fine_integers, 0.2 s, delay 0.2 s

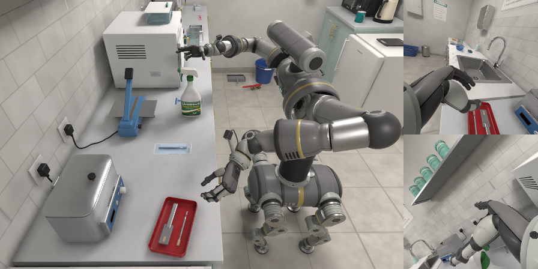R 598 -177 315, 25 97 -5, 95 -23 22, 81, tips 14 -17 100, 20 108 94, 3 115 97, -11 64 102, -23 65 92. L 547 525 213, 83 8 -55, 7 -100 -4, 30, tips 13 -18 104, 20 -61 105, 5 -61 105, -8 -33 55, -18 -33 50. Camera 555 977 803, 0 -76 -65, -100 0 0
59806,-17719,31529,-13452,-12974,-15134,8060,1358,-1724,10034,2029,10771,9407,307,11502,9721,-1052,6394,10192,-2317,6508,9200,54675,52468,21308,-27069,-722,-14591,2992,1295,-1849,10407,1988,-6099,10524,519,-6102,10502,-837,-3339,5536,-1838,-3264,5016

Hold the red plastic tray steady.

59956,-20457,27805,-13006,-13826,-14886,8060,1352,-1734,10029,2088,11025,9219,313,11432,9748,-1068,6428,10256,-2311,6494,9200,56643,55702,17421,-27962,307,-13799,3109,1298,-1683,10421,1968,-6125,10522,516,-6137,10485,-840,-3306,5525,-1803,-3265,4943
